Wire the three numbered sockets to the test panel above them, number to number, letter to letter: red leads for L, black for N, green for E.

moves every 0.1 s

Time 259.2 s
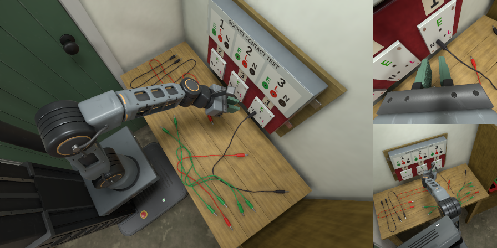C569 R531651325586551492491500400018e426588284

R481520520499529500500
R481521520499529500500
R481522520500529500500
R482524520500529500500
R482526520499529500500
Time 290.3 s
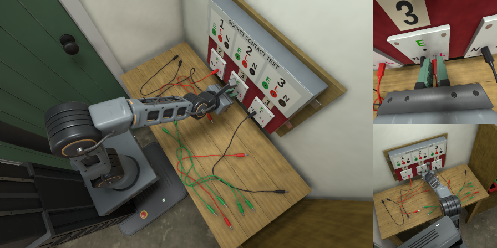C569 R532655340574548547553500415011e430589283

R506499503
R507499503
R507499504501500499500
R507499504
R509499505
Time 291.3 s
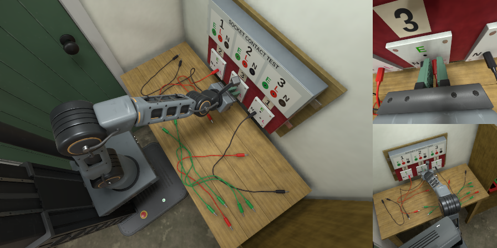C569 R535655342574549546553500415011e432589284

hold
R502500501
hold
hold
R500500500
hold
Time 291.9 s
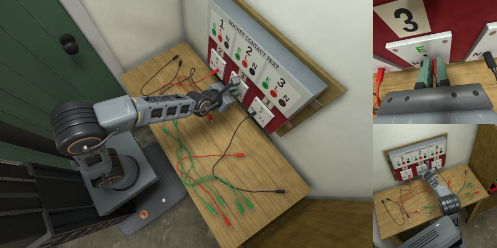C569 R535655342574548546553500415011e432589284

hold
hold
R500500500500500500510
R500500500500500500507
hold
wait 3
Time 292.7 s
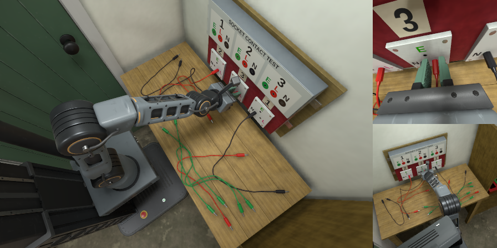C569 R535655342574548546553500415018e432589284

R494490496501500499500
R489481489501501498500
R486478473501504498500
R489482458500506499500
R495493445500508499500
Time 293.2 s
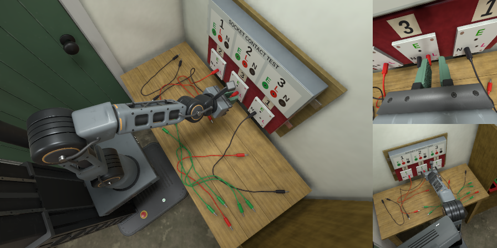C569 R530647330578546543548500412018e422586278

R502505438500509499500
R508515435499508499500
R510521436499508500500
R512531440499508502500
R513539450500506502500
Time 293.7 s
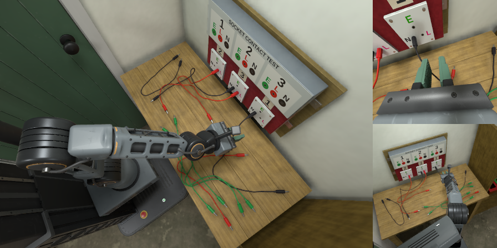C569 R534656297583546530535499406018e422586274

R511547467500504503500
R509549483500503503500
R507542494500502502500
R505532498
R502517500499500501500
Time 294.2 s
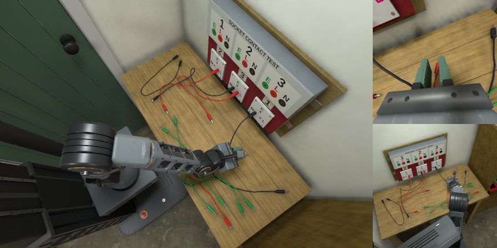C569 R539678287583549527531501405018e441591273

hold
R500500500500500500500
hold
hold
R504506503500501500506
R508514505500502500500
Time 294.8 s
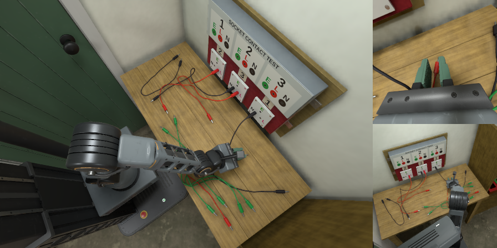C569 R540681288583550526530500405018e443592274

R507519504
R503519502500501500500
R501516501
R500511500
hold
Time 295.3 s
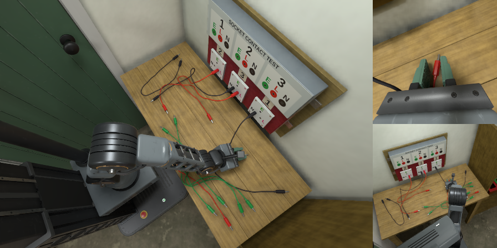C569 R542690289583550525528500404024e451596275

R500502500
hold
hold
hold
hold
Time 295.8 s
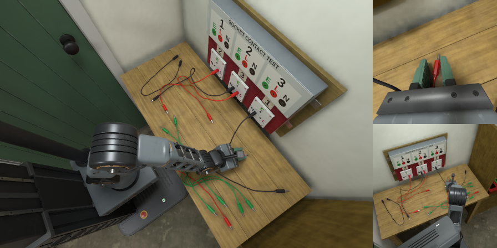C569 R542690289583549525528500404024e451596275

hold
R500502500500501501476
hold
hold
hold
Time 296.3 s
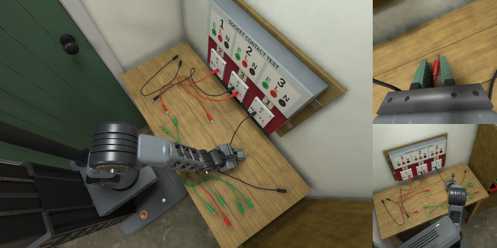C569 R542690289583550524527500404018e451596275

hold
hold
hold
hold
hold
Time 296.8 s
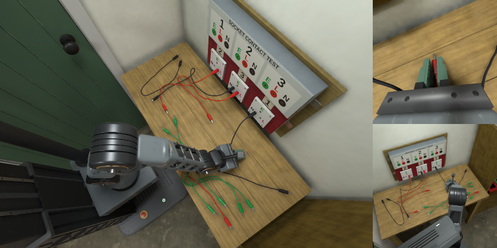C569 R542690289584550524527500404012e451596275

R500491501500499500500
R501479500
R504465497500498500500
R508456496500497499500
R507451504500494498500
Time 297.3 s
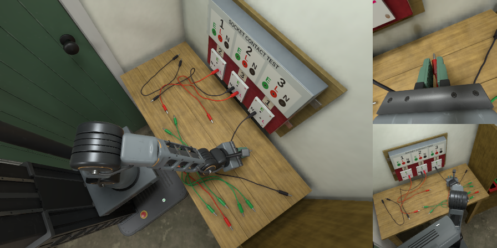C569 R544676288583549526530500405011e442592274

R505449515501492498500
R503453525501490499500
R501460532500489500500
R500472537500490500500
R501486538500492501500
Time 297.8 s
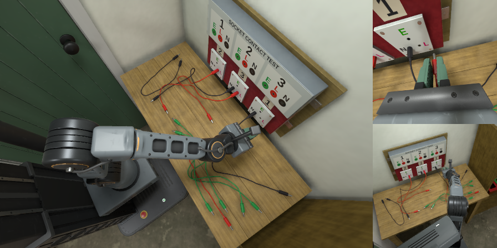C569 R545653302578548541547499411011e432588275

R504500528500494501500
R506509514
R505508505
hold
hold
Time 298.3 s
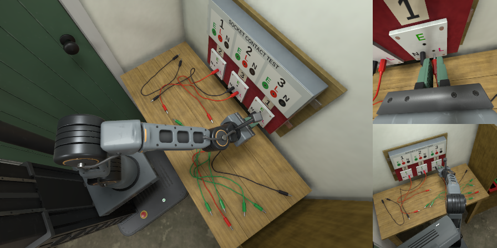C569 R546654310575549545551500414011e435589277

R500501500
hold
hold
hold
hold
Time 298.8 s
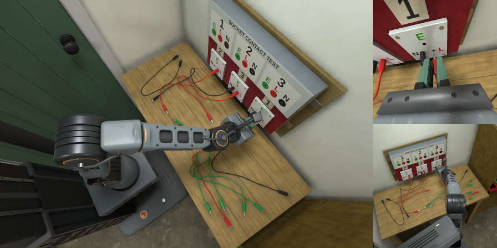C569 R546655310575549545551500414011e436590277

R501500501500500501500
R503500502499500502500
R505501503
R505500503
R505500503
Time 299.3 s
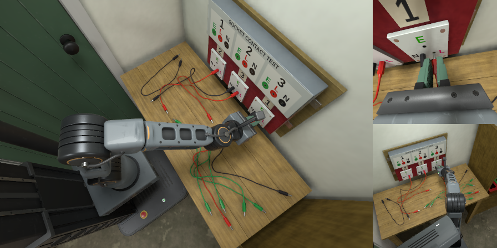C569 R548655311574550544551500414011e437590277

R505500503
R505500502
R505500503
R505499503
R506499504
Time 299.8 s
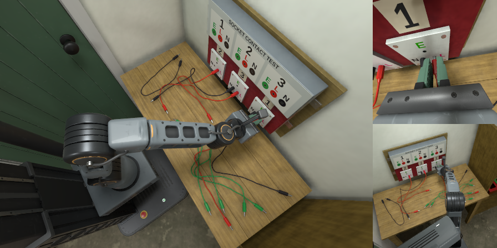C569 R550655313574551544551500414011e439591278

R506499504501499500500
R507499504
R508499505
R509499506501500498500
R510499506
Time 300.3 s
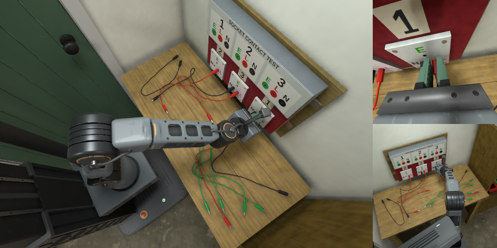C569 R552655314574551545552501414011e441592278

R510498506
R502501501500500500500
R501500501
hold
hold
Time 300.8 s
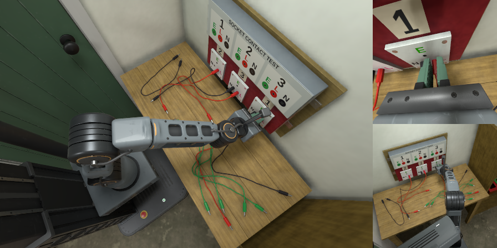C569 R552655314574551544551500414011e441592279

hold
hold
hold
R500500500
hold
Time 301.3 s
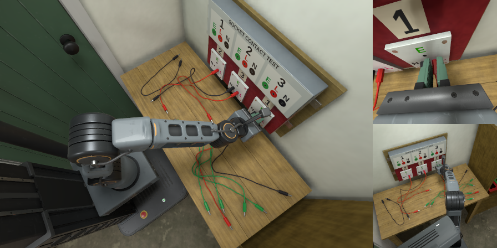C569 R552655314574551545551500414011e441591278

hold
hold
hold
R500500500500500500510
R500500500500500500507
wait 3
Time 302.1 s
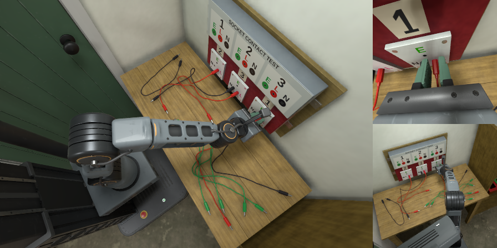C569 R552655314574551545552501414018e441592278

hold
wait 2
R493492496500498499500
R484484492500495499500
R475484491500487499500
R470490493500479500500
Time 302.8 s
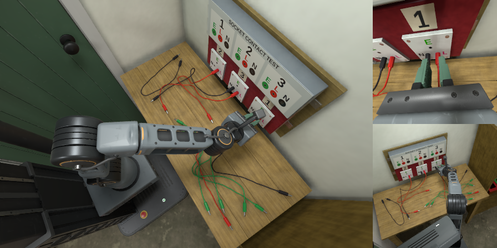C569 R544650310568550555563499422018e435589276

R467496495500474500500
R466500499500471500500
R467505503500470501500
R468508505500470501500
R469510506500470500500
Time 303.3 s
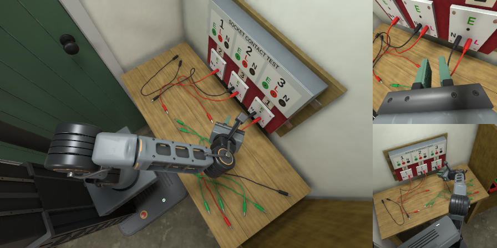C569 R526651310530550581594500465018e434589273

R470512507500471500500
R469513507501470500500
R469514507501470500500
R470515507500470500500
R470515508500470500500
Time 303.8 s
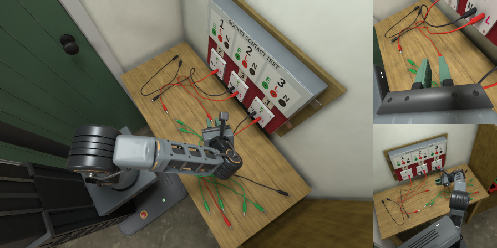C569 R509658314483550585598499520018e442592272

R470516507500470501500
R471517507500470501500
R471518507500470500500
R470520506500471500500
R473522506500473500500
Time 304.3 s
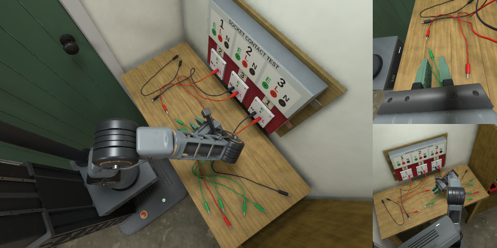C569 R493669317441550563573500569018e451597277

R476525505500476500500
R482526504500484500500
R488524503500493501500
R494515502500498500500
hold
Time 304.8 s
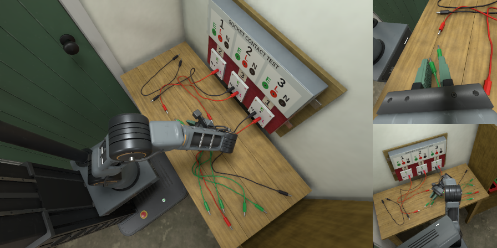C569 R485680318429550549557500582018e457601282

R500500500500500500500
hold
R499501500500500500506
R493506499
R488513499500499500500
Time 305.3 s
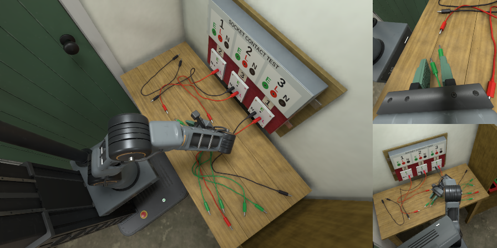C569 R483682318429550549557500582024e457601282

R490518499500498500500
R495521499
R498518500
R499512500
R500505500
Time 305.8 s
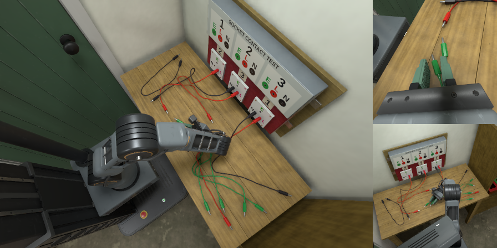C569 R481689318428549548555499583025e460603283

R500504500499500500500
hold
hold
hold
hold
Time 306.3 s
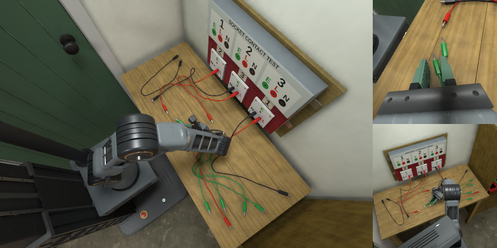C569 R481690318428549548555499584024e460604283

R500503500498500500475
hold
hold
hold
R499503499499500501500
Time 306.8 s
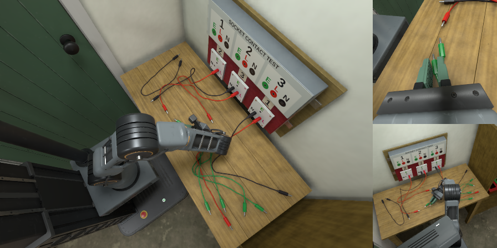C569 R482690318428550548555498583012e460603283

hold
hold
hold
R500491498498501501500
R503478498498504501500
